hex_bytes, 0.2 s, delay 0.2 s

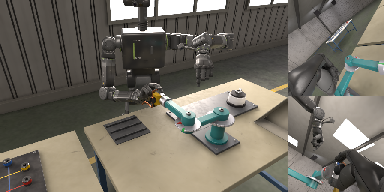R 74 529 963, 50 6 -86, 1 -100 -6, 46, tips 14 14 124, 24 75 125, 7 75 125, -10 43 56, -22 42 51. L 243 429 890, -4 95 -32, 12 32 94, 0, tips 21 -44 80, 17 -48 125, 6 -44 75, -10 -40 66, -22 -39 60. Base. Camera 731, 0 48 88, 100 1 0

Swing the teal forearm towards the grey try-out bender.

7FD8047FC7FC82AB15ADB80C7FB80180080080080080080080080080080080080080E64C9428537EE7D9FFF800800800800800800800800800800800800800800800800800800
